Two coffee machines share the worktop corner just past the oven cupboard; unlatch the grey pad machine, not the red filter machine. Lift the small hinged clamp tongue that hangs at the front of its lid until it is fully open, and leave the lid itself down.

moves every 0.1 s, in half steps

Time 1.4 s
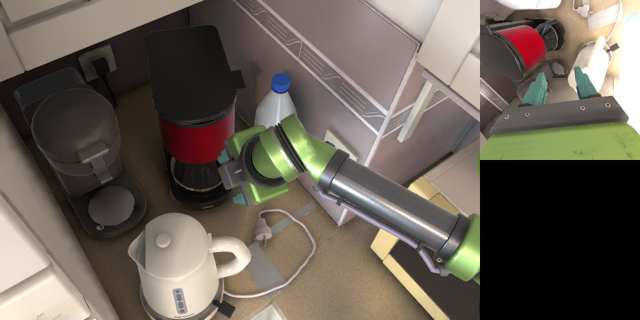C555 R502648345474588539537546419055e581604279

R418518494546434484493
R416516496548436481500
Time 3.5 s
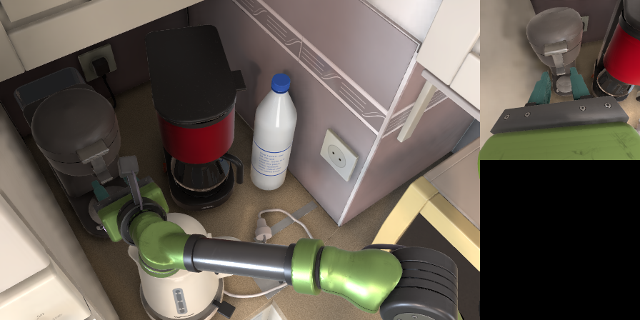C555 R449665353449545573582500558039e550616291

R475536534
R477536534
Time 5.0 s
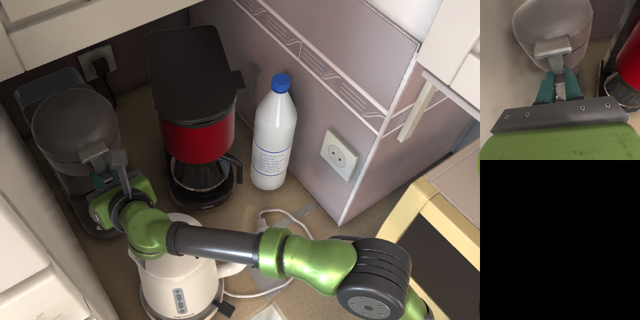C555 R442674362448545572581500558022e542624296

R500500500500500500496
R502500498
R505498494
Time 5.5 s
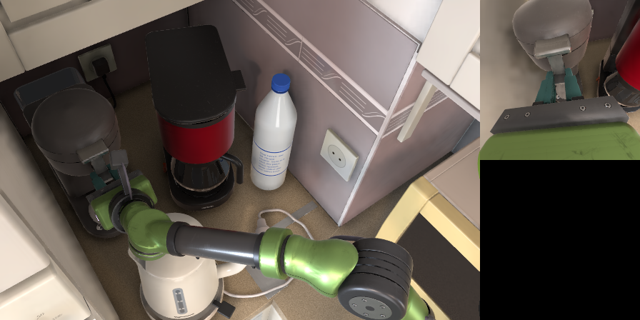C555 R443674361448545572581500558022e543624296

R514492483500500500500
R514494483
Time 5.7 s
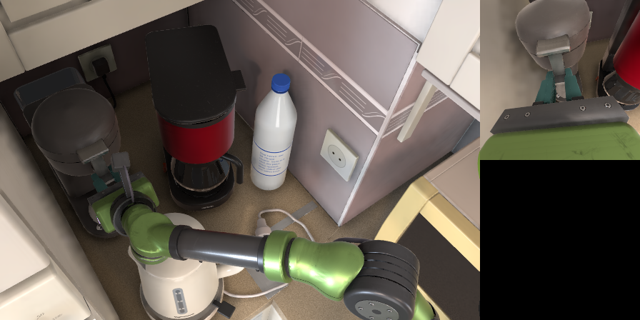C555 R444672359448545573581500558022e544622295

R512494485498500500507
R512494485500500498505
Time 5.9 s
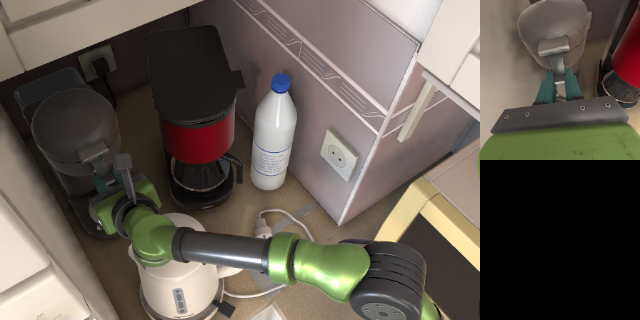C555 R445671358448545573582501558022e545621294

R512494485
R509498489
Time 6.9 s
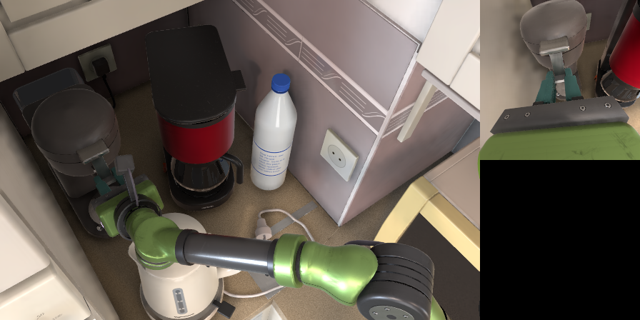C555 R446670357448545573581500558021e547620293

hold
R505502492498500498500
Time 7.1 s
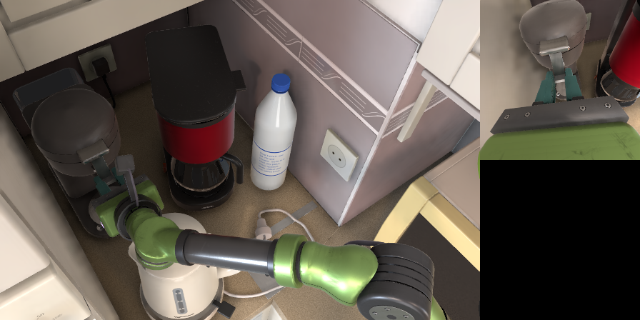C555 R446670357448545573581500558030e547620293

hold
hold
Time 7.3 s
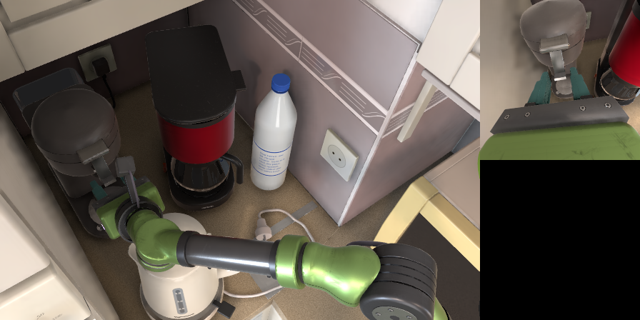C555 R447670356448546572581500558039e547619293

R502496496
R509488487
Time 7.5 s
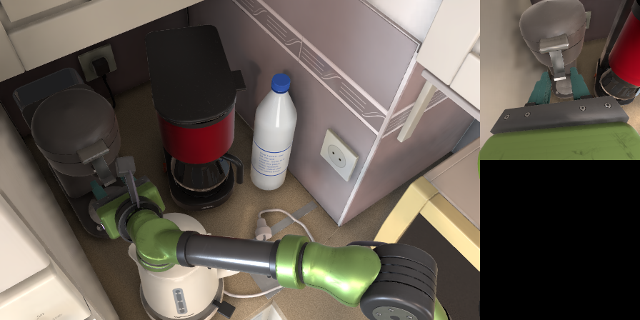C555 R447670356448546572581500558039e547619292

R519478472
R528470461
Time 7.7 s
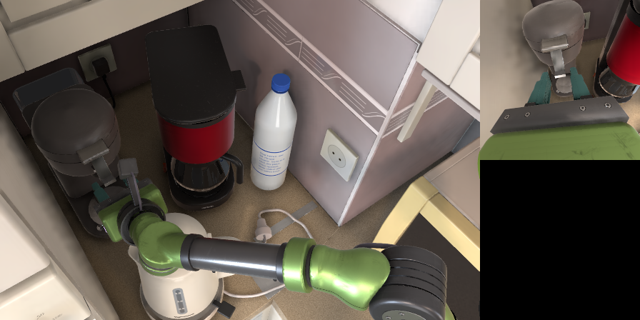C555 R449667353448546572581500558039e550617291

R533464455
R535464451
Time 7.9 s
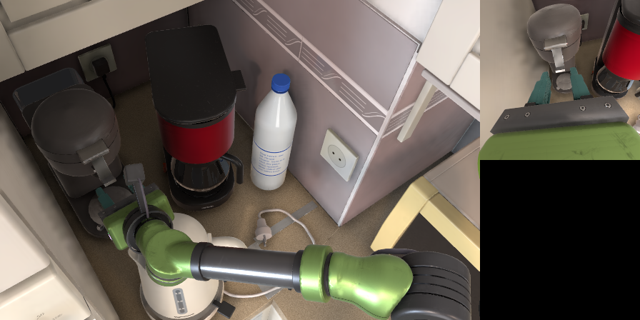C555 R453663348448546572581500558039e554614288

R533468455
R525474466
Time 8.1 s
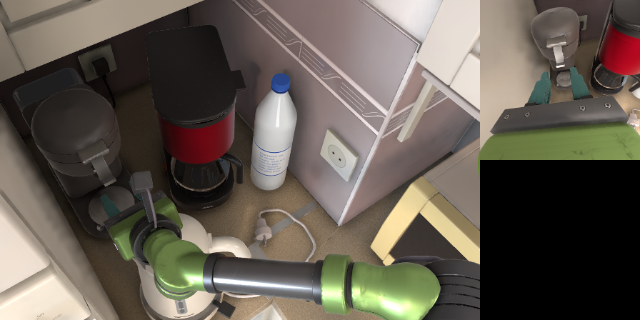C555 R456660343448545572581500558039e559611285

R516482477
hold
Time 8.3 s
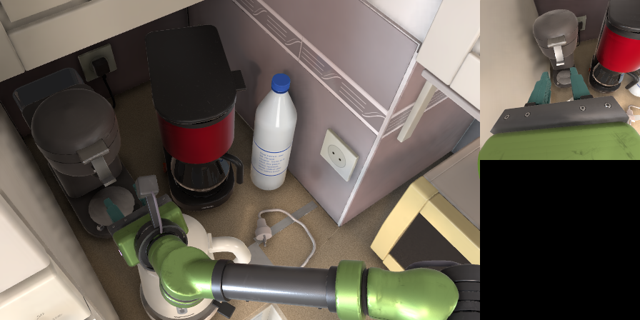C555 R458657340448546572581500558039e561609283

hold
hold
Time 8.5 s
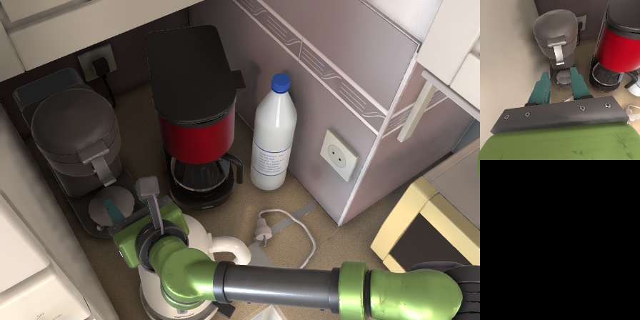C555 R459657340448546572581500558039e561609283

hold
R500500500
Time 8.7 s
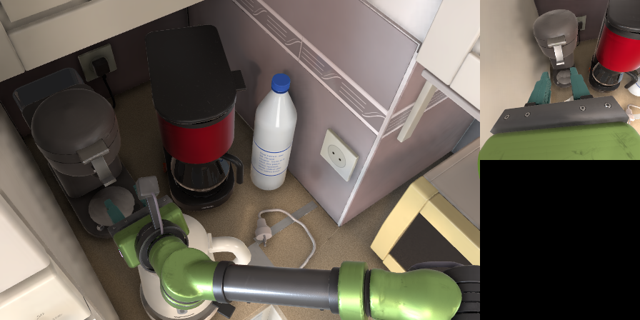C555 R458657340448546572581500558039e561609283

hold
hold
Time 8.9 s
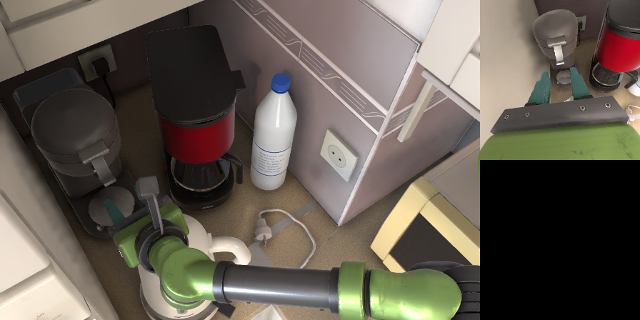C555 R458657340448546572581500558039e561609283

hold
hold
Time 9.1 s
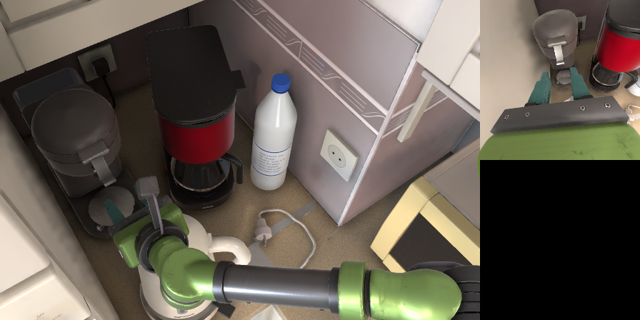C555 R458657340448546572581500558039e561609283

done
